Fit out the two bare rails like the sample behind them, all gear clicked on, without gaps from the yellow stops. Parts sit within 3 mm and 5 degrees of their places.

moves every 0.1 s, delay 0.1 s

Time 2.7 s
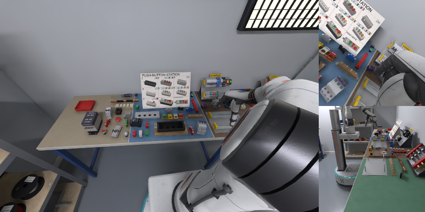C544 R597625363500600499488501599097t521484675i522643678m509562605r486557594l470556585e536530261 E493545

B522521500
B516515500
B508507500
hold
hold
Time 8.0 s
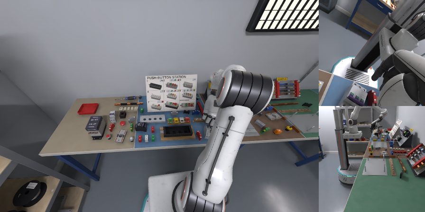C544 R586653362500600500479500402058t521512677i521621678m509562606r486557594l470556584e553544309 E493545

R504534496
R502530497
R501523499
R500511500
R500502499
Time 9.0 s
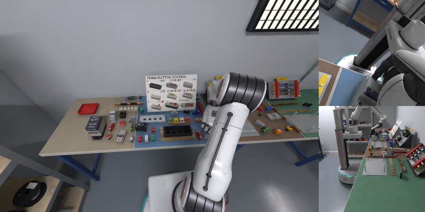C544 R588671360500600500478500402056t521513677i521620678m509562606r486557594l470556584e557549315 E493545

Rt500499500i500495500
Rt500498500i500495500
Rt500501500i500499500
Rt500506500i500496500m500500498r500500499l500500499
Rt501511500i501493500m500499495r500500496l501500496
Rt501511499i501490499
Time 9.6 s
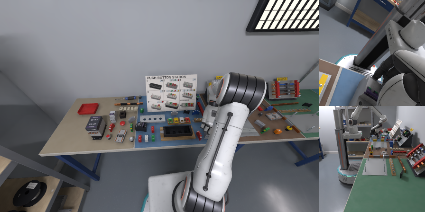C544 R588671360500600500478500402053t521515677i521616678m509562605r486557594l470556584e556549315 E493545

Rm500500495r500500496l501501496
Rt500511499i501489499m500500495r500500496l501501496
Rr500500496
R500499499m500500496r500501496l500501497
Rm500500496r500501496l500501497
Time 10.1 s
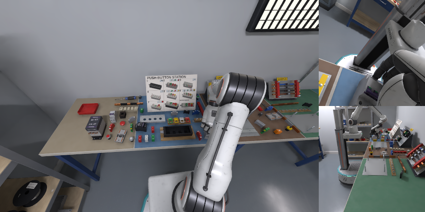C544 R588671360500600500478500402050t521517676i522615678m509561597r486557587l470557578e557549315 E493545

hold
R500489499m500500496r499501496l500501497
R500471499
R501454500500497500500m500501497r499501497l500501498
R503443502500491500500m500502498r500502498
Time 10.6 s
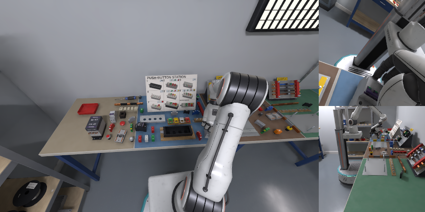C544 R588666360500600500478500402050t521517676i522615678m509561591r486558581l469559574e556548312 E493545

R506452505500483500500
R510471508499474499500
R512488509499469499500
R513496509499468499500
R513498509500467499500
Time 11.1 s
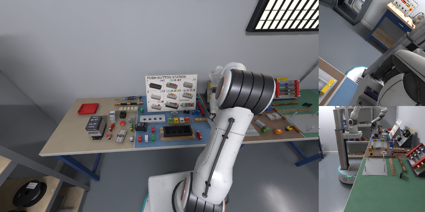C544 R592646364499600500515500401051t521517676i522615678m509563589r486560580l469559573e550542306 E493545

R513498510500467499500
R513499510500467499500
R513499510500467499500
R512498509501468499500
R512498509501468499500
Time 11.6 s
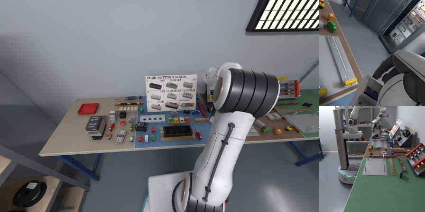C544 R600646369499600499570500429051t521517676i522615678m509563589r486560580l469559573e546539300 E493545

R513498509501467499500t502511499i500489499m500501500r499502499
R513498510501467499500
R513498510501467499500
R513498509501467499500
R513498509502468499500
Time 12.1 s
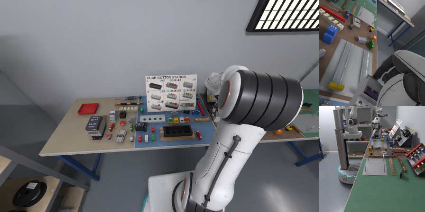C544 R607646375499600498599500483052t522517676i521615678m509564589r485561579l469559572e544534289 E493545

R513497510502468500500
R513498510502467500500
R513498509502467500500t499511499
R511498508502471499500
R509497507502477499500
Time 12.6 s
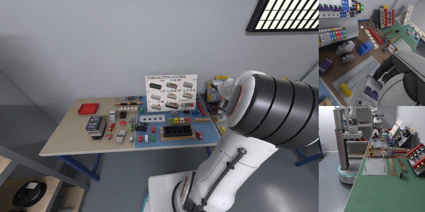C544 R614647380499600498590502543052t522517676i521615678m509564589r485561579l469559572e544532282 E493545

R508498505501481500500
R508498505501483500500
R508498505502484500500
R507497504502485500500
R506498504501485500500
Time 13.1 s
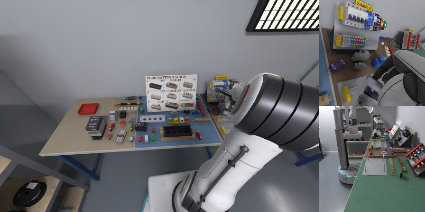C544 R618646384500600499568501574052t521517676i521615678m509564589r485561579l469559572e547533282 E493545

R506498504501485500500
R507498505501485500500
R507498505501484500500
R507498505501483500500
R507498505501483500500
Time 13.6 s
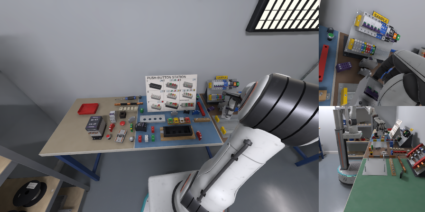C544 R622646387500600499543501590052t521517676i521615678m509564589r485561579l469559572e553534285 E493545

R508499506501479501500
R510500507501475501500
R510508506501477500500
R507520505500483500500
R503521502500490501500
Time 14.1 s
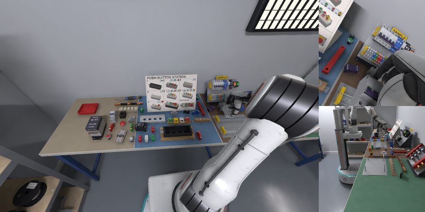C544 R627648390501600500503500600052t521517676i521615678m509564589r485561579l469559572e563540292 E493545

R501510500501496501500
hold
hold
hold
R495508500t501518499i502483499m500499501r500500501
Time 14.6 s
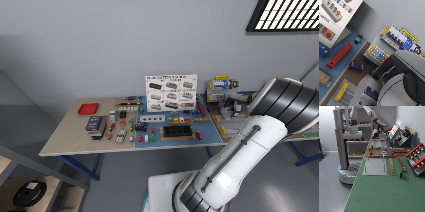C544 R628654391500600500494500600052t521517676i521615678m509564589r485561579l469559572e568543295 E493545

R492517501500501500500t501526497i503475497
R490522501
R491520501t501527497i502473496m500501499r500500499
R492520500
R494517499
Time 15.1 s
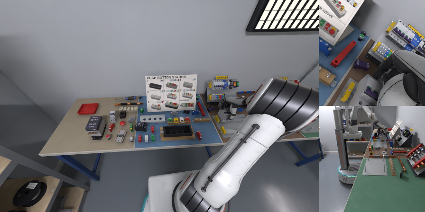C544 R625663392500600500495500600050t521518676i522615678m509563590r486561580l469559573e569544297 E493545

R496511499
R498506499
R498504499
R498504499
R498502499
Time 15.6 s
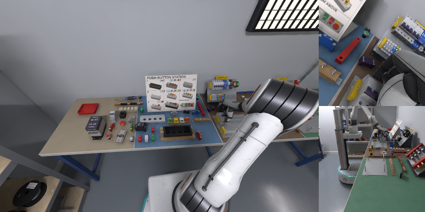C544 R623670392500600500495500600050t521518677i521614678m509564589r486561580l469559572e570546299 E493545

hold
hold
R498505499t503541492i504460491m500499501r500500501
R499509499t505553487i506448486
R499513499500500501500t505554486i507448485r500501500
R499516499t505556485i507448485m500500499
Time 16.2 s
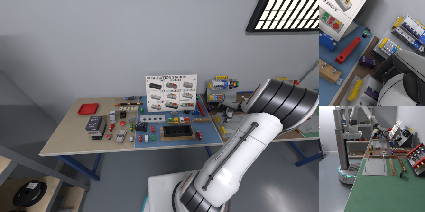C544 R623670392500600500495500600050t521518677i520614678m509564590r486561580l469559573e571546300 E493545

R498517499
R497518499
hold
hold
R499509500
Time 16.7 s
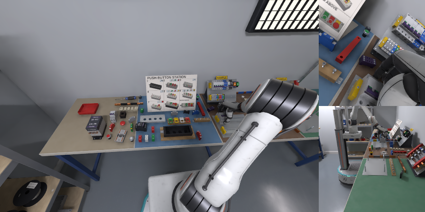C544 R623671393500600500495500600049t521519676i521614677m509564589r486562580l469559573e571546301 E493545

R499501500
R499497500
R499495500
R499494500
hold
hold
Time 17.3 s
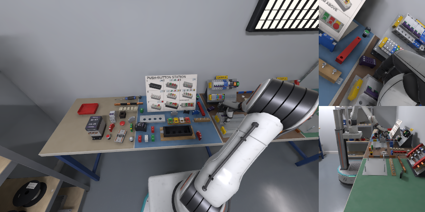C544 R623670392499600499495501600049t521518677i521614678m509564589r486562580l469559573e570546299 E493545

R499496500t502529496i503472496
R499497500t500501500i500500501
Rt500499500i500501500
R499498499t500499500i500502500
Rt500500499i500502500
R499498499t500499500i500503500
R499494499t500492500i500508500m500499506r500497504l500499502
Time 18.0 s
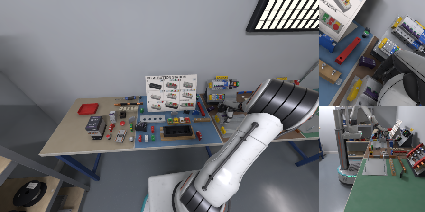C544 R623670392499600500495500600054t521515677i521617678m509564589r486562580l469559573e570546300 E493545

R499487499i500506500m500499508r500498504l501497508
R495474499t500497500i500503500m500499508r500497509l500499506
R487463500t500501500i500498500m500500509r500499506l500499503
R470465500t500503500i500498500m500500508r500499503l500500502
R453474501m500500506r500500503l501500502
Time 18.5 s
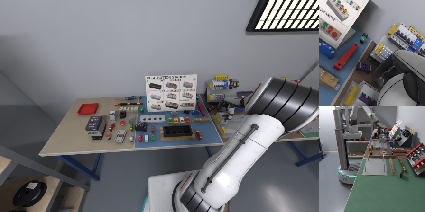C544 R620659392499600500495500600062t521509677i521623678m509562599r486558588l469557579e566542296 E493545

R442486502500499500500m500500503
R440496502r500500503l501500502
R438501501r500500503l500500502
R439501501l500500502
R439500501500499501500r500499502l500499502
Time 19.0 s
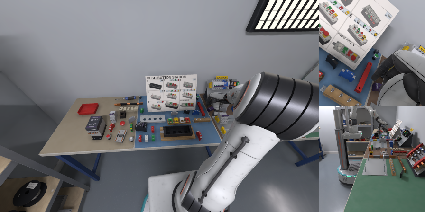C544 R591653393500600500494500600060t521511677i521622678m509562605r486558592l469557582e550534286 E493545

R439500501
R440501501500499501500l501499501
R441501502
R439500502500499501500
R440500501500498501500
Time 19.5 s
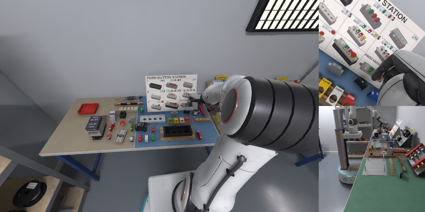C544 R557653395500600500493500600060t521511677i521622678m509562605r486557594l470556584e540532279 E493545

R440500501
R441501501
R443500502
R446500502
R446500501500499501500
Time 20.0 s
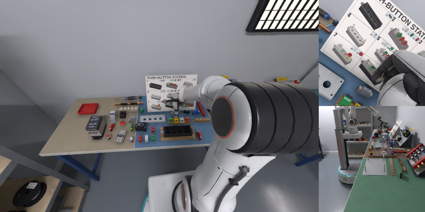C544 R526654396501600500492500600060t521511677i521622678m509562605r486557594l470556584e535531278 E493545

R446500501
R443500501
R440501501
R441501501500499501500
R440500502
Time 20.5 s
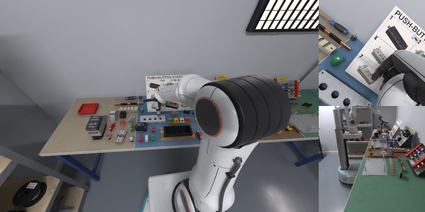C544 R495654397501600500491500600060t521511677i521622678m509562605r486557594l470556584e529532282 E493545

R440500502
R440501501
R442501501500499502500
R440500501
R440500501500499501500
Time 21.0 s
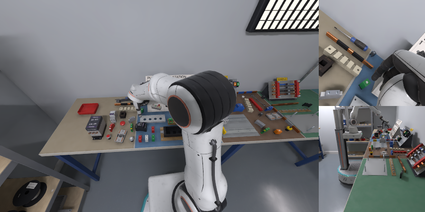C544 R461655398501600500489500599060t521511677i521621678m509562605r486557594l470556584e518536292 E493545

R442500501
R441500502501499501500
R441500502
R445500501500499501500
R453499500
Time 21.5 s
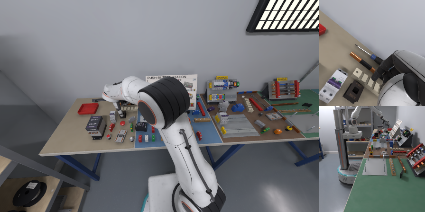C544 R427656399501600500488500599060t521511677i521621678m509562605r486557594l470556584e501546300 E493545

R466498500
R484498500
hold
hold
hold
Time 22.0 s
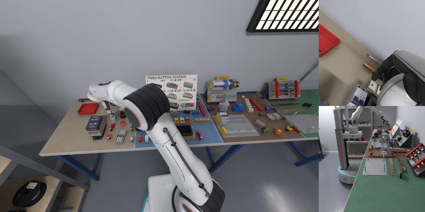C544 R412656399501600499488501599060t521511677i521621678m509562605r486557594l470556584e492552303 E493545

hold
hold
R503499500
hold
hold
R502498499
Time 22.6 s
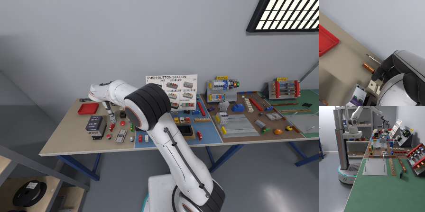C544 R413656400500600500488500599060t521511677i521621678m509562605r486557594l470556584e493552303 E493545

hold
R501499499
R496511496
R491526492
R492533493
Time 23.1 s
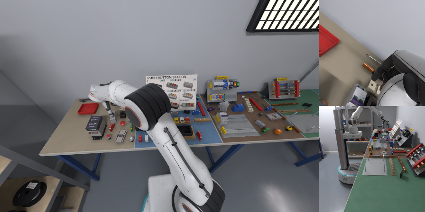C544 R412658399500600500488500599060t521511677i521622678m509562605r486557594l470556584e492552303 E493545

R497530497
R501517499
R502505499
hold
hold
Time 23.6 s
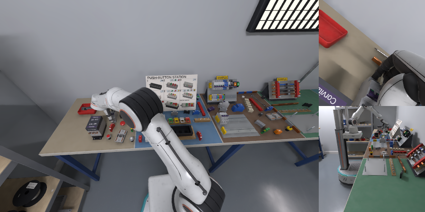C544 R410670398500600500488500599060t521511677i521621678m509562605r486557594l470556584e488557306 E493545

Rt500502500i500499500
Rt500505500i500495500
R501499499
Rt500505500i500495500
Rt500504500i500495500
Rt500499500i500499500
Rt500503500i500496500m500500499r500500499
Rt501508500i501492500m500500496r500500496l500501497
Rt501511499i501490499m500500495l501501496
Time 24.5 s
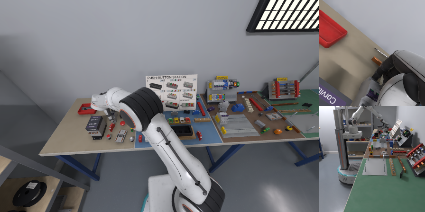C544 R410670398500600500488500599053t521515677i521616678m509562605r486557594l470556584e488557306 E493545

Ri501490499m500500495r500500496
Rt501512499i501489499m500500496r500500496l501501497
Rm500500496r500500496l500501497
Rm500500496r500500496l500501497
Rm500500496r500501496l500501497
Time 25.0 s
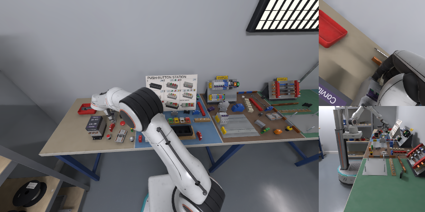C544 R410670398500600500488500599050t522517676i521615678m509562598r486557588l470557579e488557306 E493545

Rm500500496r500501496l500501497 E488500
Rm500500496r499501496l500501497 E468500
Rt500511499m500501496r499501497l500501497 E451500
E453500
Rm500502498r500502498
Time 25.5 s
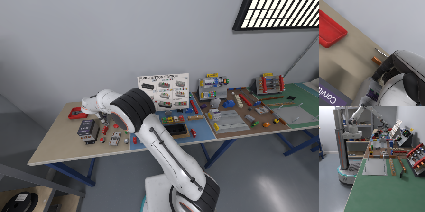C544 R393670387500600500477500597051t522517676i522615678m509563591r486558582l469559574e480557304 E487545

hold
hold
Rr499502499l500500499
hold
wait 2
R501479500
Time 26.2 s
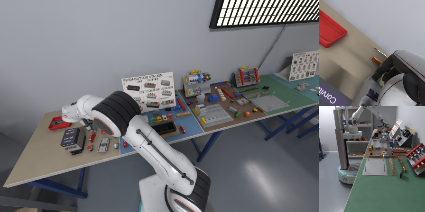C544 R377670375500600500467500594052t521517676i522615678m509564589r485561579l469559572e473557301 E481545

R501459500
R501443499
R502439499
R506439500
R513444502
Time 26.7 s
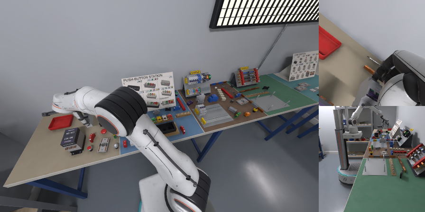C544 R377650375500600500467500594052t521517676i522615678m509564589r485561579l469559572e479550298 E481545

R533465506
R552485510
R561498511500501500500
R561499511
R561499511
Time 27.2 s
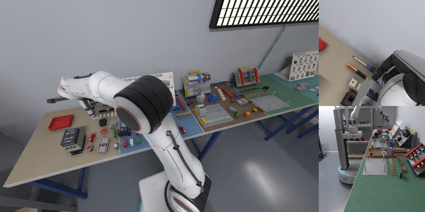C544 R397634379500600500468500595052t521517676i522615678m509564589r485561579l469559572e495540293 E481545

R561498511
R562498511
R561498511500501499500
R561499511
R560499511
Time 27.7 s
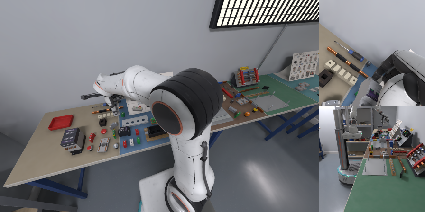C544 R430634385499600500468499595052t521517676i522615678m509564589r485561579l469559572e513533286 E481545

R560498511500501499500
R561498511
R560498510500501499500
R560499511
R561499511500501499500
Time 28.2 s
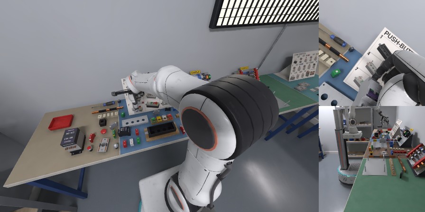C544 R462634391499600500469499595052t521517676i522615678m509564589r485561579l469559572e524530277 E481545

R559499511
R560499511
R560498511500501498500
R559499511
R559499511
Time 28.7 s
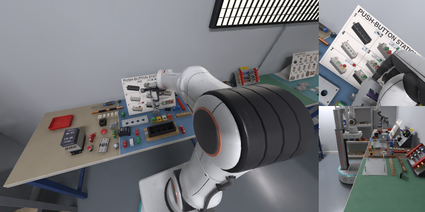C544 R495634398499600500471500596052t521517676i522615678m509564589r485561579l469559572e527530273 E481545

R562499511500501499500
R561499511
R560499512
R560500511
R560499511
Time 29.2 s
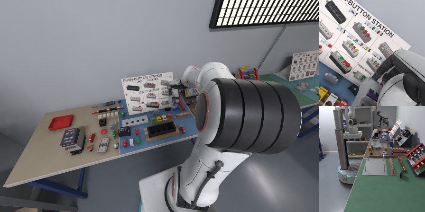C544 R528634404499600500471499596052t521517676i522615678m509564589r485561579l469559572e529531279 E481545

R560499511500501499500
R560499511
R560499511500501498500
R560499511500501498500
R559499510500501499500
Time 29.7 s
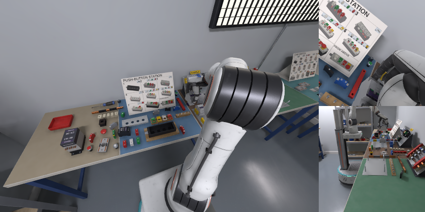C544 R561634410499600500472500596052t521517676i522615678m509564589r485561579l469559572e536533291 E481545

R558499510
R558500510
R555506510500501499500
R549515509
R528534505501501499500
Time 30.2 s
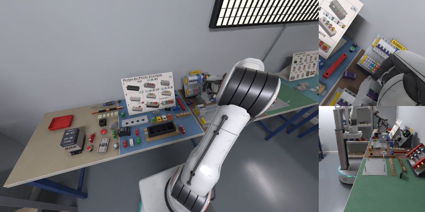C544 R594635416499600499473500596052t521517676i522615678m509564589r485561579l469559572e551541305 E481545

R508549501
R498550499
R497538499
R497521498
Rt502511500
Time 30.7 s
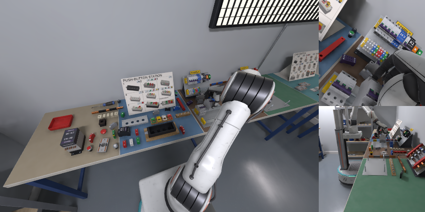C544 R602658418499600500474500596052t521517676i522615678m509564589r485561579l469559572e559548313 E481545

hold
hold
hold
hold
R498498499
R497498499
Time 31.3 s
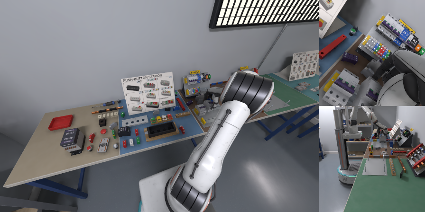C544 R601660418500600500474500597052t522517677i522615678m509564589r485561579l469559572e559548313 E481545

hold
hold
R495507498
R492514498501499500500t500518498i501482498m500499501r500500501l501500501
R492517498t501526497i502475497
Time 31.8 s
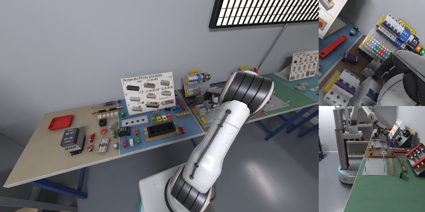C544 R600661418500600500474500597052t522517677i522615678m509564589r485561579l469559572e559548314 E481545

R495514499i502474497
R496511498t501527496i502473496m500500499r500500499
R498506498
R498503499l500500499
R498503499
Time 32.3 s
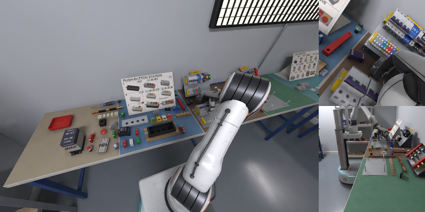C544 R598669417500600501473499596050t522518677i521614678m509564589r486561580l469559573e560550315 E481545

R498503499
hold
hold
R499506499t502541492i505461492m500500501l501500501
R499510499t503553487i506449486
R499514498t503554486i506448486
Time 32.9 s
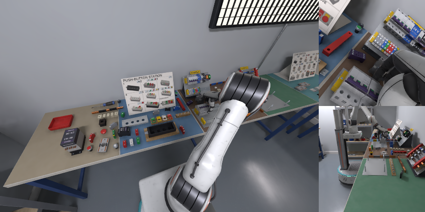C544 R597669417500600501473499596050t522517676i521614678m509564589r486561579l468559572e560550316 E481545

R499517498t504555486i506448485l501500500
R499518499m500500499
R500518500
hold
R500518499
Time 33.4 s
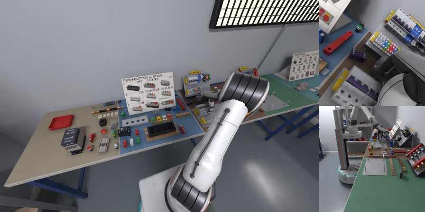C544 R597670418501600500473500596049t521518676i520614677m509564589r486561580l469559572e560550317 E481545

hold
hold
R500520499
R500521499
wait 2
R500511499
R501501500
R501497500
R501495500
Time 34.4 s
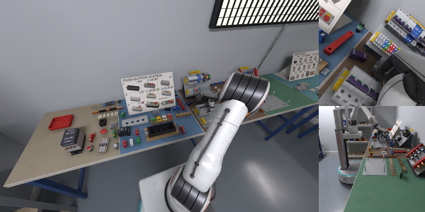C544 R597669417501600500472500596049t521519676i519614677m509564589r486561580l469559572e560550316 E481545

R501494500
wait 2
R501496500t502528496i504472496
R501497500t500499500i500499500
Ri500501500
Rt499499500i499502500
